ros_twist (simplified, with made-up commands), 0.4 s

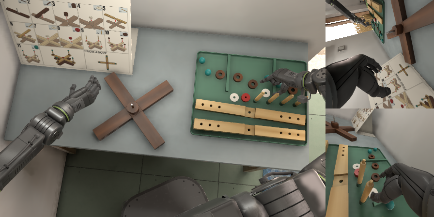R 351 -520 54, -9 33 -94, 97 26 0, 29, tips 13 16 105, 13 79 107, 5 37 62, -8 34 56, -17 33 50. L 577 62 175, 83 -21 -51, 26 97 2, 49, tips 13 -8 104, 18 -70 106, 3 -70 105, -10 -71 102, -23 -73 91. Base. Camera 186 -37 1130, 23 -10 -97, -40 -92 0

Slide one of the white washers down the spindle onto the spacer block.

right_twist: {linear: {x: 0.001, y: 0.001, z: -0.003}, angular: {x: 0.00, y: 0.00, z: 0.00}}
right_gripper: {position: 0.027}
right_thumb: {thumb_x: 0.001, thumb_y: 0.010, thumb_z: 0.000}
right_index: {index_x: 0.000, index_y: 0.000, index_z: 0.000}
right_middle: {middle_x: 0.000, middle_y: 0.000, middle_z: 0.000}
right_ring: {ring_x: 0.000, ring_y: 0.000, ring_z: 0.000}
right_little: {little_x: 0.000, little_y: 0.000, little_z: 0.000}
left_twist: {linear: {x: 0.000, y: 0.000, z: 0.000}, angular: {x: 0.00, y: 0.00, z: 0.00}}
left_gripper: {position: 0.049}
left_thumb: {thumb_x: 0.000, thumb_y: 0.000, thumb_z: 0.000}
left_index: {index_x: 0.000, index_y: 0.000, index_z: 0.000}
left_middle: {middle_x: 0.000, middle_y: 0.000, middle_z: 0.000}
left_ring: {ring_x: 0.000, ring_y: 0.000, ring_z: 0.000}
left_little: {little_x: 0.000, little_y: 0.000, little_z: 0.000}
cmd_vel: {linear: {x: 0.000, y: 0.000}, angular: {z: 0.000}}
